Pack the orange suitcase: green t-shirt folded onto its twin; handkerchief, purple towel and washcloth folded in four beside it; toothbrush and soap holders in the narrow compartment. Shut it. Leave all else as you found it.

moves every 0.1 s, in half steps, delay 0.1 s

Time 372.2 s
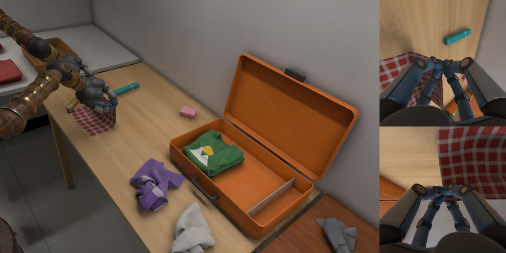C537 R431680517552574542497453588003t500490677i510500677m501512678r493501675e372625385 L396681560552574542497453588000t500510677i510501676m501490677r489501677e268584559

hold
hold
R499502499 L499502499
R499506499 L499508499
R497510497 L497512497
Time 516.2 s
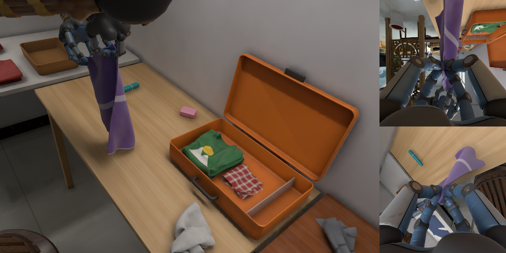C537 R445601477493590542427524436006t500486675i510503674m499512675r490495673e482519350 L413627510547554431538558572005t500513675i511499674m502488674r489504674e278593536

R500506483499526521500 L492472500516496507500
R501506484497528520500 L493472499514494506500e494458523
R500506486497526520500 L496472499514494506500
R501506484497526520500 L494474497514494506500
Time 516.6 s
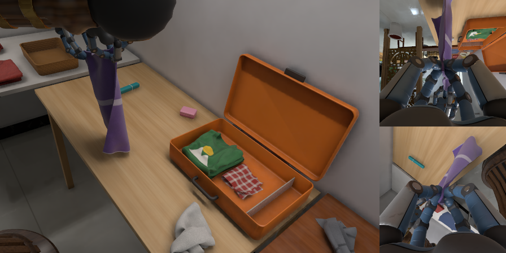C537 R445602475488589543413511453006t500486675i510503674m500512675r490496673e483522346 L412621511547564440532551580005t500513675i511499674m502488674r489504674e275584541

R501506484499526518500 L494474497514494506500
R500504486499524518500 L497474497514494506500
R500504486499524518500 L497474497514496506500r521496485
R500504486499524518500 L497474494513496504500
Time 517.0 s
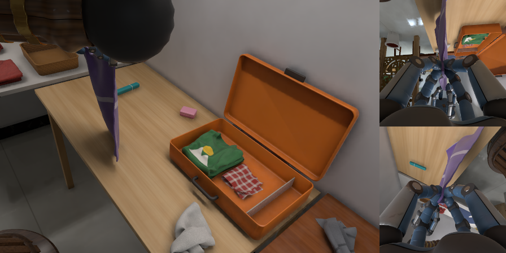C537 R445604472483588545404496471006t500486675i510503674m500512675r490496673e483527341 L411616511546573449526543586005t500513675i511499674m502488674r489504674e274575545

R500504486500522517500e499516479 L497474494513496504500
R501504487499520516500 L499476496513496504500
R500504489499520516500 L500476494513496504500e514458517
R500506489499520516500 L500478494511496506500
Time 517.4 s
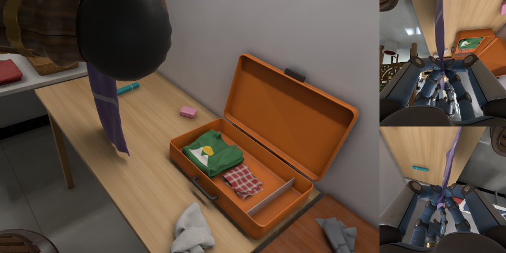C537 R445605469479586547402483487006t500486675i510503674m500511675r489496673e482531336 L411611511545579458522535591005t500513675i511499674m502488674r489504674e275567548

R500504489499518513500 L500478494510496504500
R500504489499516513500 L499480493508496503500
R499502490499514510500 L499484496508496503500
R499500493500508506500 L500490494
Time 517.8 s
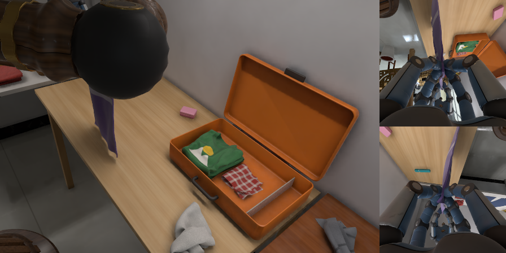C537 R445606468477584549404473501005t500486675i510502674m500511675r489496673e482534332 L411607511544583466518529594005t500513675i511499674m502488674r488504674e277559551

hold
hold
hold
hold
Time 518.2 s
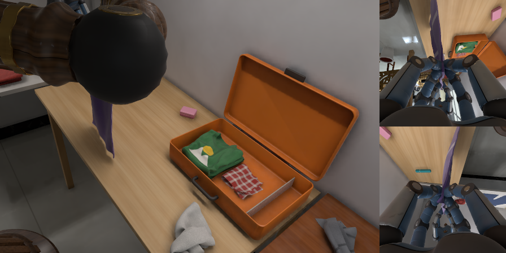C537 R445606467477584550404472503005t500486675i510502674m500511675r489496673e482535330 L411607510544584467517528594005t500513675i511499674m502488674r488504674e278558552

hold
L496498499
hold
hold
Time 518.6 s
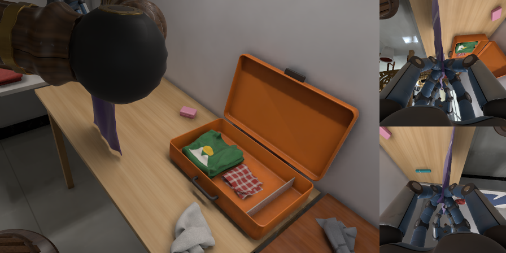C537 R445606467477584550404472503005t500486675i510502674m500511675r489496673e482535330 L411607510544584467517528594005t500513675i511499674m502488675r489504674e277558551

hold
hold
hold
hold
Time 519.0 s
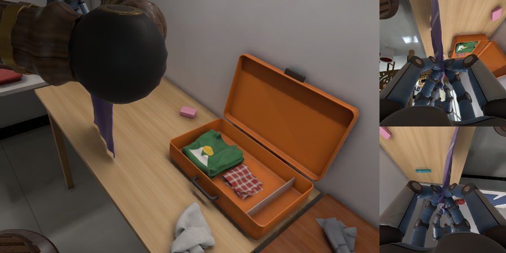C537 R445606467477584550404472503005t500486675i510502674m500511675r489496673e482535330 L411607510544584467517528594005t500513675i511499674m502488675r489504674e277558551

hold
hold
hold
hold
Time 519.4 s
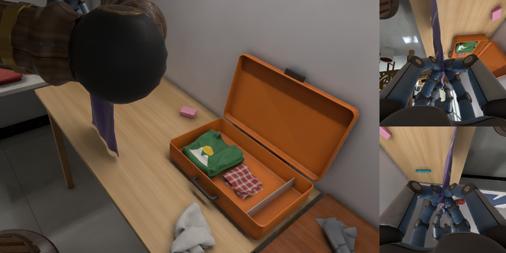C537 R445606467477584550404472503005t500486675i510502674m500511675r489496673e482535330 L411607510544584467517528594005t500513675i511499674m502488675r489504674e277558551

hold
hold
hold
hold
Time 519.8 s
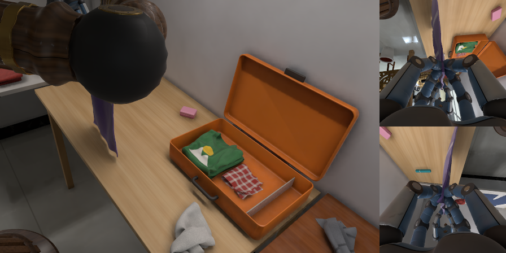C537 R445606467477584550404472503005t500486675i510502674m500511675r489496673e482535330 L411607510544584467517528594005t500513675i511499674m502488675r489504674e277558551

hold
hold
hold
hold
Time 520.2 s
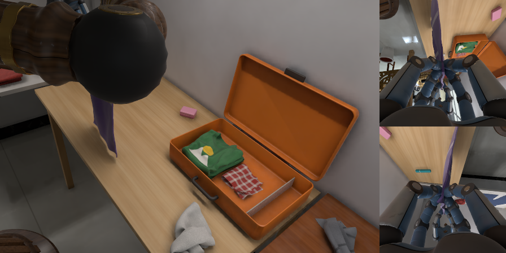C537 R445606467477584550404472503005t500486675i510502674m500511675r489496673e482535330 L411607510544584467517528594005t500513675i511499674m502488675r489504674e277558551

hold
hold
hold
R501504501 L503504503
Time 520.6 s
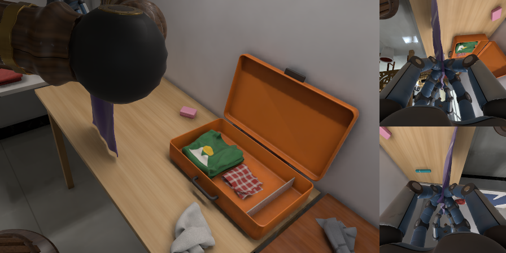C537 R445606467477584550404472503005t500486675i510502674m500511675r489496673e482535330 L411607510544584467517528594005t500513675i511499674m502488675r489504674e277558551

R507510504 L507510507
R514514508 L511514508
R517516511e501510518 L514516511
R518520513e501512521 L518520516
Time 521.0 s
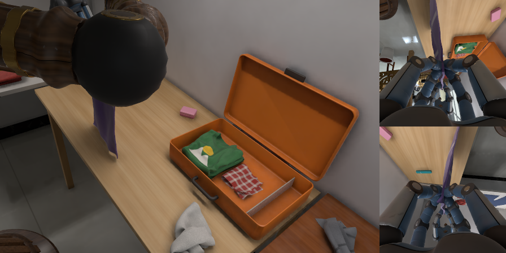C537 R448609469477584550404472503005t500486675i510502674m500511675r489496673e482537331 L413609512543584467518528594005t500513675i511499674m502488675r489504674e279559551

R523524517e501518521 L521524518
R525526520501502499500e501520524 L525526520
R530526521e501520524 L527526521501500499500
R530526521501502496500 L528526523503498497500
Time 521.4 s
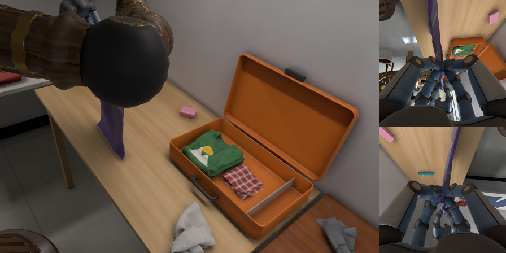C537 R454615474477584550404472503005t500486675i510502674m500511675r489496673e482540335 L418615517543584467518528594005t500513675i511499674m502488675r489504674e283562551

R530526521 L528524523504498496500e525508500
R528526520503502497500 L527526524
R527526521503502497500 L525528523503498497500
R527528521503502497500 L527528521503498497500
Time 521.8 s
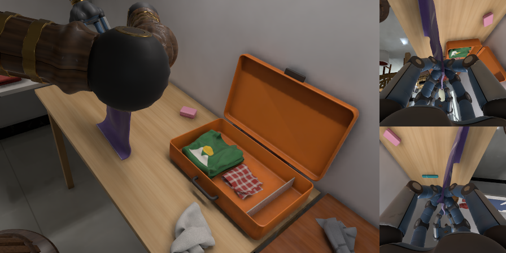C537 R460621479479583551404474504005t500486675i510502674m500511675r489496673e482544339 L425622523545583468518526595005t500513675i511499674m502488675r489504674e288564551

R527530521504502496500e499520524 L527528521503498497500
R528532520 L525530520504498496500
R527532518503502497500 L525532520
R524530518503502497500 L525532520503498497500
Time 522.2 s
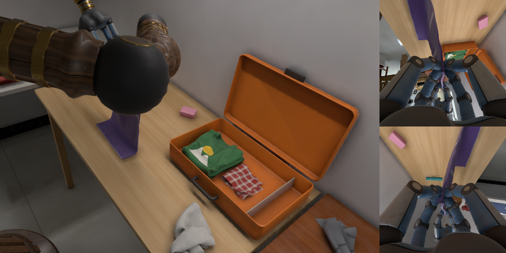C537 R467629484481583553403475504005t500486675i510502674m500511675r489496673e482549344 L432629528547583470518524595005t500513675i511499674m502488675r489504674e293568550

R524530518501502496500 L525530520503498497500e527512496
R524532518503502494500 L523532520504498496500e527512496
R524532518 L523532520
R524534518503502497500 L523534517503498497500
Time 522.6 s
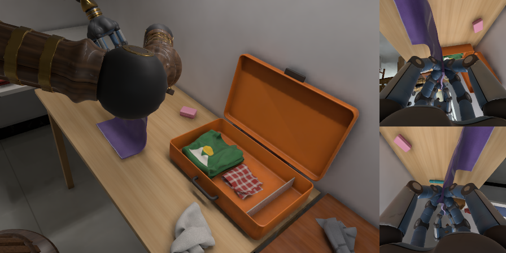C537 R473636489483583554403478504005t500486675i510502674m500511675r489496673e481554348 L438637533549583472517522596005t500513675i511499674m502488675r489504674e298571549

R524534518504502496500e494524525 L524532518504498496500
R524534518e493522527 L524534518504498496500
R523532517503502497500e492528528 L523534517504498496500
R523534517504502496500e492528525 L521534518
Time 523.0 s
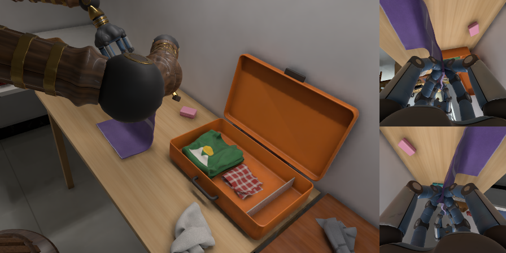C537 R479644494485582556402479504005t500486675i510502674m500511675r489496674e480560353 L444644538551582474517520596005t500513675i511499674m502488675r489504674e303576547

R523534517504502496500 L523534517503498497500
R521532516504502496500 L521532516504498496500
R520530514503502494500 L518530516504498496500
R516526513501502496500 L516524513504498496500
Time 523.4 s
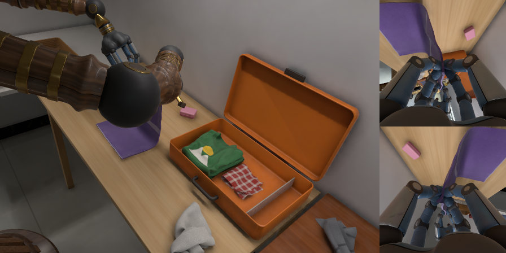C537 R484652498488581558402482505005t500486675i510502674m500511675r489496674e478565357 L449653542553581476517518597005t500513675i511499674m502488675r489504674e308580545

R511522508503502497500 L511520511
R508516506 L508516508503498497500e520506494
R507510504501502499500 L507510504e516502496
R503504500 L503504500
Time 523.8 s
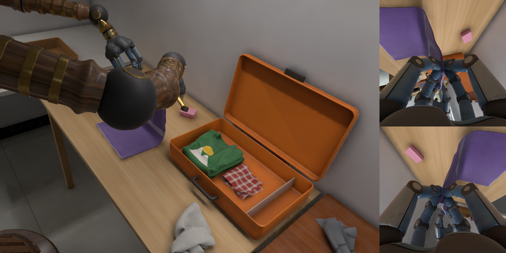C537 R487657501489580559402483505005t500486675i510503674m500511675r489496674e476569360 L452657544555580477516516597005t500513675i511499674m502488675r489504674e311582543

hold
hold
hold
R499498499
hold
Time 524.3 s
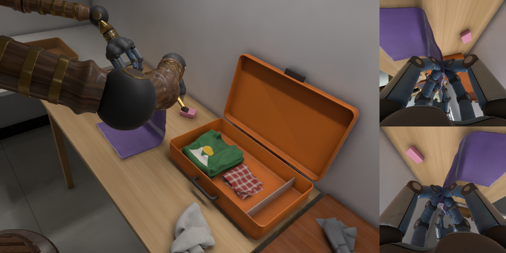C537 R488658501490580559402483506005t500486675i510503674m500511675r489496674e476570360 L452658545555580478516516597005t500513675i511499674m502488675r489504674e311582543

hold
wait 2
R493500493501500499500 L493500496501500499500
R489502489501502496500 L487502490503498497500
R483504486503502494500e503496494 L483506486504498496500
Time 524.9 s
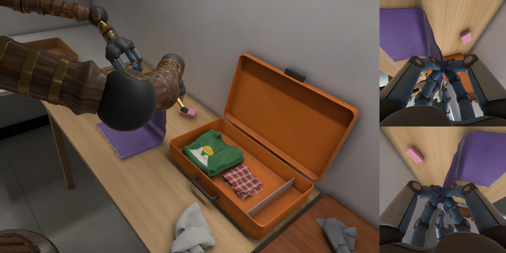C537 R487658500491580559401484506005t500486675i510503674m500511675r489496674e476570360 L452658544556580479516515598005t500513675i511499674m502488675r489504674e311583543

R480506483503502494500 L480508483504500496500
R475512477504504493500 L476510482504500496500
R472514475504504493500 L473514479506498494500
R469516475504504493500 L469516477508498494500e467516493
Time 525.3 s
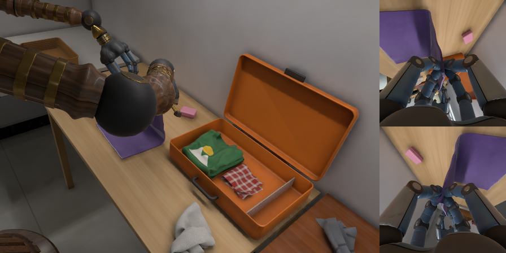C537 R482661496496579561401489508005t500486675i510503674m500511675r489496674e477569355 L447661541558579482516511598005t500513675i511499674m502488675r488504674e304586542

R467518473504504490500 L467518476508498494500e466516492
R467520473504504490500 L469518477507498493500e469520489
R469522475504504493500 L472520477506498494500e470524484
R472524475504504493500 L472524477507498496500
